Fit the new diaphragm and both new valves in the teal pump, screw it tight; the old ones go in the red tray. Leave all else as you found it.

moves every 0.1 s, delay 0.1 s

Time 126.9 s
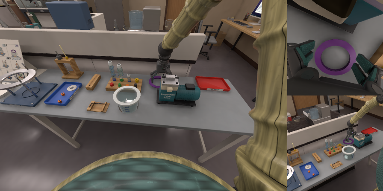C545 R535618399500600500400500500112e558475317 E500546

Re497490511
Re497490511
R500500500e497490511
Re497490511
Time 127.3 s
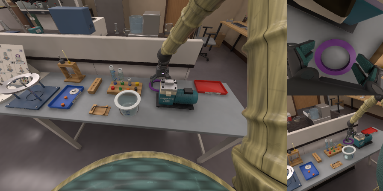C545 R535626399500600500400500500112e557480321 E500546

Re498490511
Re498491511
Re497491511
Re497491511
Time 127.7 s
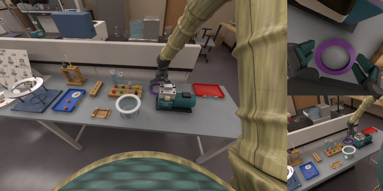C545 R535636399500600500400500500112e556484327 E500546

Re497491511
Re497491511
Re497491511
Re497492511
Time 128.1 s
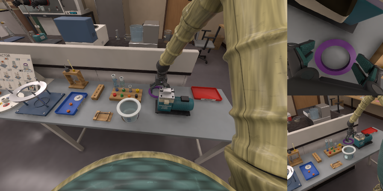C545 R535644399500600500400500500112e555490330 E500546

Re497492510
Re497492510
Re497492510
R500499500e498493509
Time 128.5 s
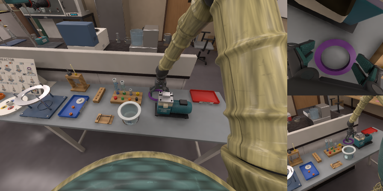C545 R535654399500600500400500500112e553496336 E500546

Re498495507
Re498496505
Re499497504
hold
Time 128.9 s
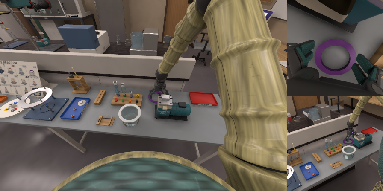C545 R535659399500600500400500500112e553499338 E500546

R500499500e499497502
Re499498502
hold
hold
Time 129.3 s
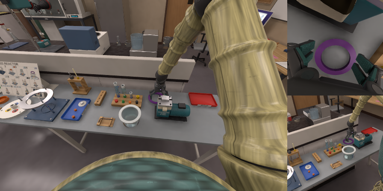C545 R535661399500600500400500500112e552500339 E500546

hold
hold
R499487503
R499474507
R500461508
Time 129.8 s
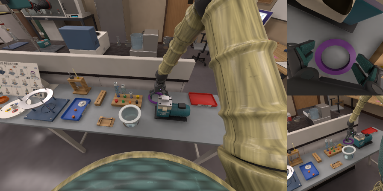C545 R535660399500600500400500500112e552499338 E500546

R500453507
R500448504500501500500
R499448501500505500500
R498452499500519500500
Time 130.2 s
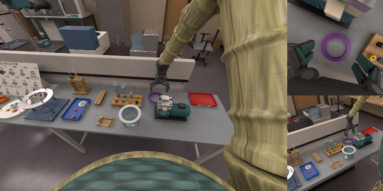C545 R535640402500600500400500501112e555488330 E500546

R495457497500532500500
R491466494499537500500
R487473492499537500500
R485480491500537500500
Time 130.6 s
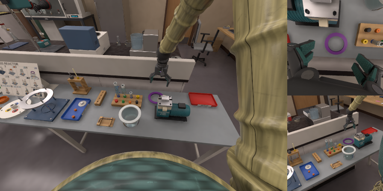C545 R533622401500600500408499540112e546477318 E500546

R483485490500538500500e461493481
R481490488499539500500e472495485
R479494487500539500500e488494488
R477497485500538500500e498494490
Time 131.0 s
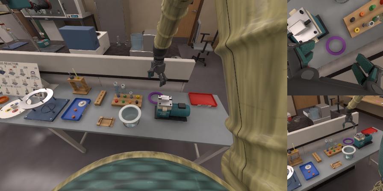C545 R526615397500600500445500584112e531474310 E500546

R475498484500538500500e501494492
R473499483500538500500e502495493
R474500484500536500500e502495494
R480500487500529501500e500497496
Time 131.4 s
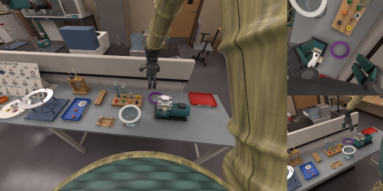C545 R515614390501600500500500600112e530471306 E500546

R486500492500521501500e499498497
R493500496500511500500e500499499
Re502500500
hold
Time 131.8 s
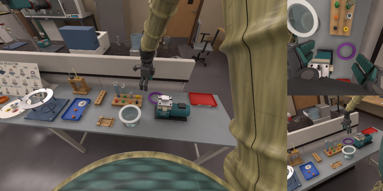C545 R509614386501600501532499595112e529470304 E500546

hold
hold
Re507500503
Re513499505
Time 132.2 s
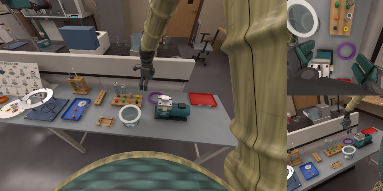C545 R509614386501600500532499595112e531470305 E500546

hold
hold
hold
hold
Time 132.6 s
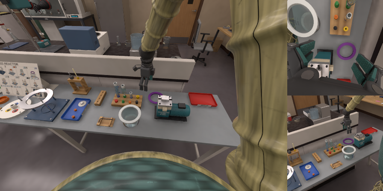C545 R509614386500600500532500595112e533470305 E500546

hold
hold
B500500497
B499500489
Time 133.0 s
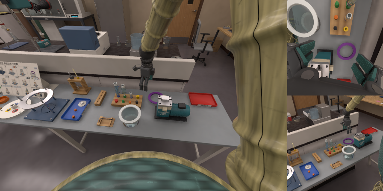C545 R509614386500600500532500595112e533470305 E500546

B498500478
B497500467
R502499499500501501500 B497500458
B496500449
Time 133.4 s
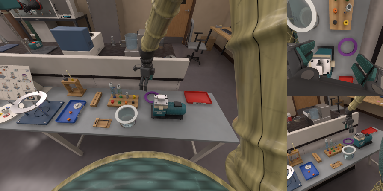C545 R509614386501600500532500595112e535470305 E500546

B496500441
B495500434
B494500429
R501500499 B494500424
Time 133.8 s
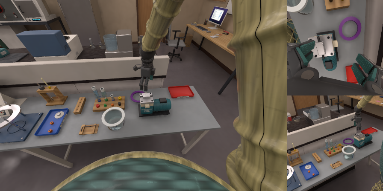C545 R509614386500600500533500594112e534470305 E500546

B494500421
B494501420
B494501420
B494501421
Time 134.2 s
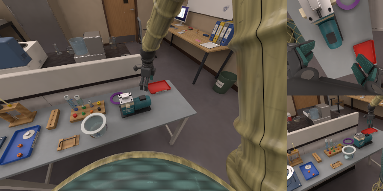C545 R510614386500600500533500594112e534470305 E500546

B494500424
B494500429
B494500434
B495500440
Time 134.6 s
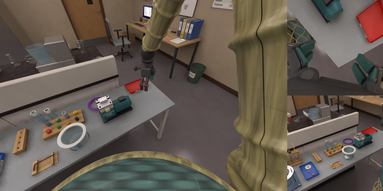C545 R510614386500600500533500594112e534470305 E500546

R499500500 B496500447
B497500457
R498500500 B497500467
B498500476
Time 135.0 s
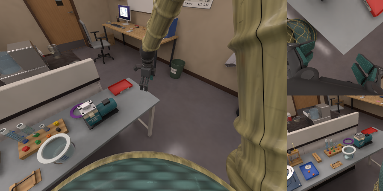C545 R509614386500600500533500594112e534470306 E500546

B499500486
R498500501 B497500496
B486500501
B472500501
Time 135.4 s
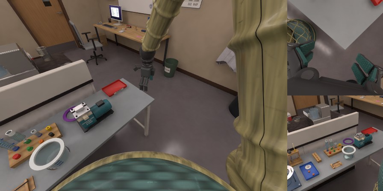C545 R509615386500600500533500594112e533470303 E500546

B458500500
B449500499
B446500499
B448500500
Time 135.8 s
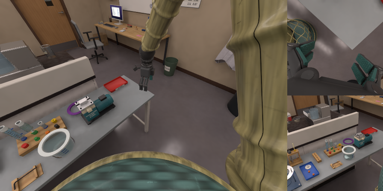C545 R509614386500600500533500594112e533470306 E500546

B456500500
R500500500 B468500500
B483500500
B495500503
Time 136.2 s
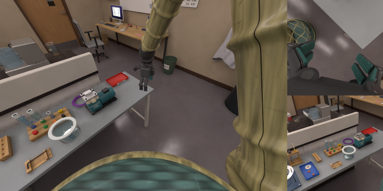C545 R509614386500600501533499594112e533470306 E500546

B499500509
B500500519
B500500528
R498499499500499500500 B501500536
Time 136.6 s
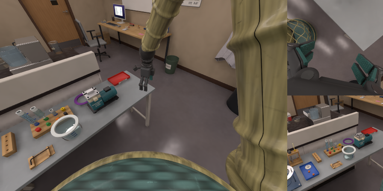C545 R509614386500600500533500594112e532470306 E500546

B501500544
R499501501 B500500552
B500500559
B500500564
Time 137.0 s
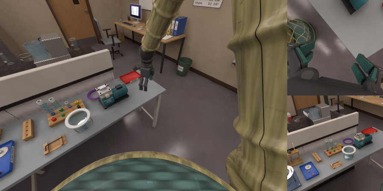C545 R509615386499600500532500595112e533470305 E500546

B500500569
R499500500 B500500574
B500500578
B500500580
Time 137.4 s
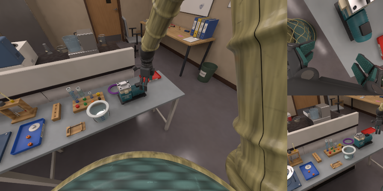C545 R508614386500600500532500595112e533470305 E500546

B500500581
B500500582
B500500582
B501500582
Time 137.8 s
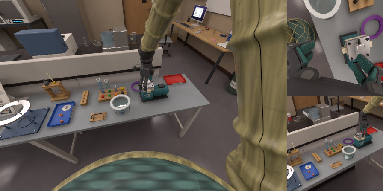C545 R508614386500600500532500595112e533470305 E500546

B501500579
B500500575
B500500571
B500500566
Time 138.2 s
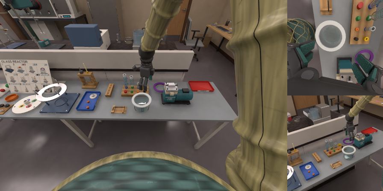C545 R508614386500600500532500595112e533470305 E500546

B500500561
B500500554
R501500500 B500500547
B500500540
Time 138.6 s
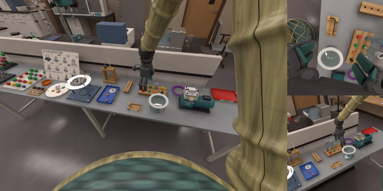C545 R508614386500600500532500595112e533470305 E500546

R501500500500500500500 B500500531
B500500522
R501499500 B500500513
R502499499
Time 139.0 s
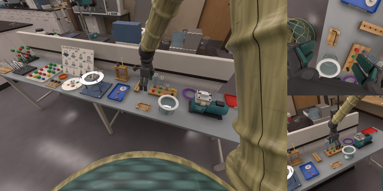C545 R509614386500600500532500595112e533470306 E500546

hold
hold
hold
R499501500500500500460
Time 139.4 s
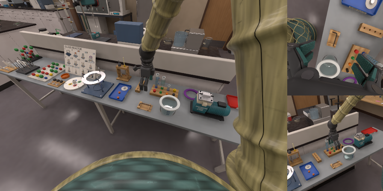C545 R509614386500600500532500595112e533470306 E500546

R500510500500500500460
R500520500500500500460
R500533501500500500471
R499541501
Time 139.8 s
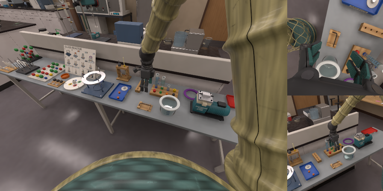C545 R509619386500600500532500595073e532472308 E500546

R499546501
R500546501e494525527
R500542500e495525525
R499537500e494523520
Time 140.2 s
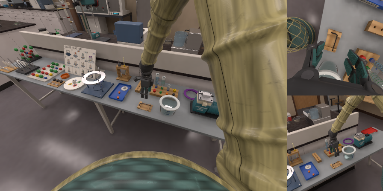C545 R509638386500600500532500595070e529482319 E500546

R499530500e494519516
R500524500e496516513
R500517500e497511509
R500511500e498508506
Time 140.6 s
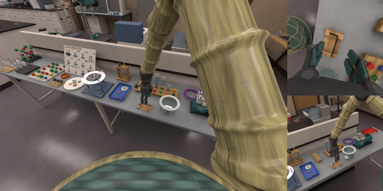C545 R509652386500600500532500595070e527491327 E500546

R500505500e499504503
Re500501501
hold
hold
hold
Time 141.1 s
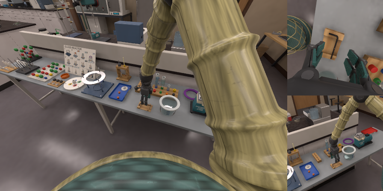C545 R509655386500600500532500595070e526493328 E500546

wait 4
R497506499500500500460
R495512499500501500460
R495515499500501499460
R497514500500500499464
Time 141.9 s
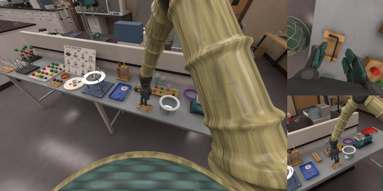C545 R507658386500600500533500594044e525495329 E500546

R498512499500500500500
R499511500
R500510500
R500509500
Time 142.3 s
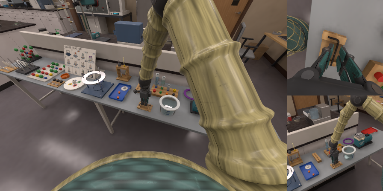C545 R506663386500600500533500594020e522499332 E500546

hold
hold
R500499500500500500480
hold
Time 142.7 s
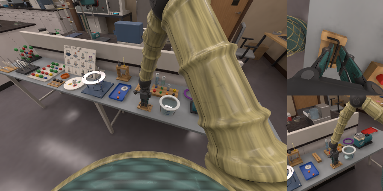C545 R507665386500600500533500594020e522501333 E500546

hold
hold
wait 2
R499488499
R499475499
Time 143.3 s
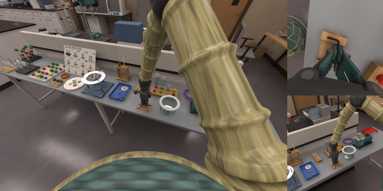C545 R507665386500600500533500594005e522501333 E500546

R500460500e509473481
R501451499e512468477
R502446500e512465473
R503446500e512467472
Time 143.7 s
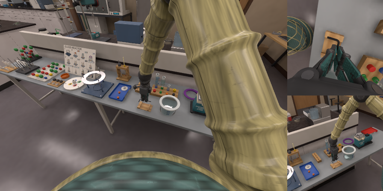C545 R507647386500600500533499594005e526486322 E500546

R508447500e515470472
R516450500
R527456500
R537463500
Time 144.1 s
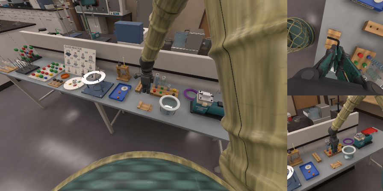C545 R510627386500600500533500594005e532476313 E500546

R545473500
R550482500e536488492
R553491500e537492496
R554497500e534496499
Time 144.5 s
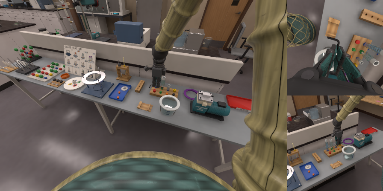C545 R529614386500600500533500594005e546468306 E500546

R554499500e533498499
R553500500e532499499
R554500500e532500499
R554500500e532500498
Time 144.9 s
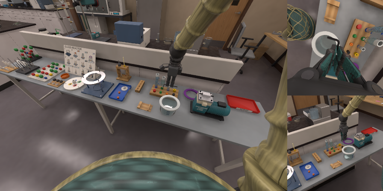C545 R552613386500600500533500594005e561467305 E500546

R554500500e532501498
R554499500500501499500e532502497
R554499500
R554500499
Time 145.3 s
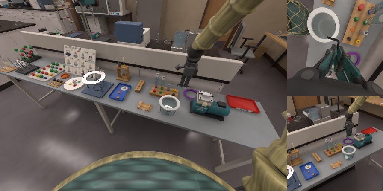C545 R579613386500600500534500594005e580467304 E500546

R554500500
R554499500e534506496
R553499500
R553499500
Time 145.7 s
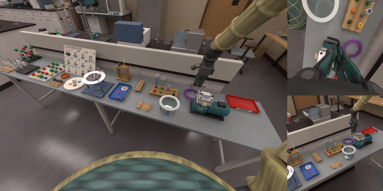C545 R603613386500600500534500594005e595470302 E500546

R551499500
R547500500e529509495
R540501499
R532502499
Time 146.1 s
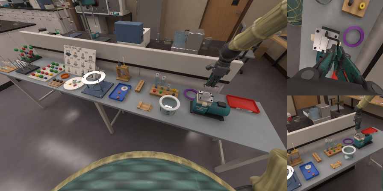C545 R622613386500600500534500594005e605473300 E500546

R519505500
R507508501
R501506500
hold
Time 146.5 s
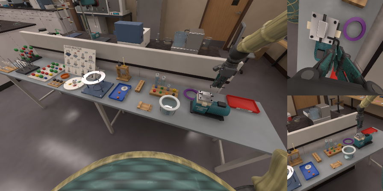C545 R632616386500600500534500594005e610476301 E500546

hold
hold
hold
hold
hold
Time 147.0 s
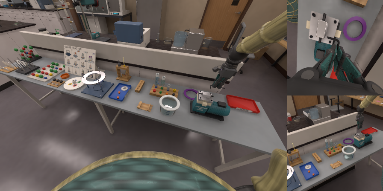C545 R632616386500600500534500594005e610476301 E500546

R503503503513500496500e504494487
R506506506525500491500
R506505505530499490500
R503503505529499490500
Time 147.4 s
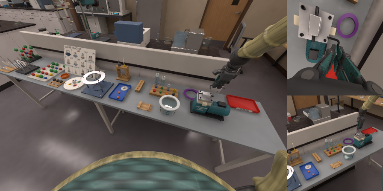C545 R633618388508597523532476591005e609473298 E500546

R504504505528500490500
R505507504525500491500
R505511502522499492500e477508527
R502516497515500495500
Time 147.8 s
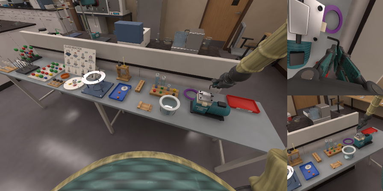C545 R636621390520580557526440575005e600470300 E500546

R499519494
R497514491
R496506490
R496499491491500503500
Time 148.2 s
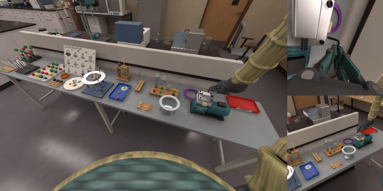C545 R636627387522573564524432569005e596475308 E500546

R497495493480500507500
R497493495474499509500
R499494495473499509500
R500495494472500509500e526507492
